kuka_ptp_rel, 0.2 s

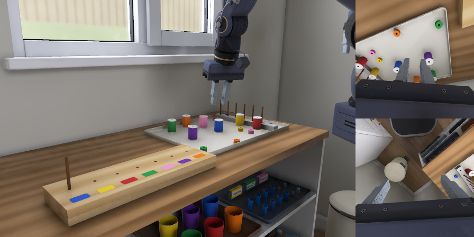R joints -45 27 -9 101 -13 64 43, 377 -9 292, 0 0 -100, 0 100 0, 110. L joints 63 14 15 120 -21 20 -22, 316 475 142, 25 6 -97, -21 98 1, 22. Torso joints 542. Base. Camera -527 665 289, 97 -8 -23, -8 -100 0

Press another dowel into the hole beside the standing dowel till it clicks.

L: PTP_REL {A1 -8.75, A2 2.13, A3 -0.85, A4 -0.05, A5 -6.13, A6 0.73, A7 5.21}
